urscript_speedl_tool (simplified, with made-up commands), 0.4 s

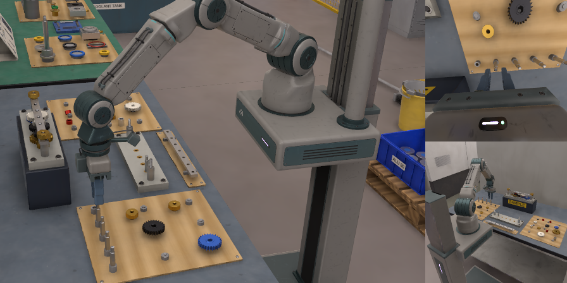R -231 784 1216, 0 100 0, 34 0 -94, 24. Base. Camera 870, 2 46 89, 100 -5 0

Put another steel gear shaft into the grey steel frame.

speedl(in_tool([0.002, 0.000, 0.081, 0.00, 0.00, -0.02]), a=5)
rq_move(199)
set_base([0.000, 0.000, 0.000])
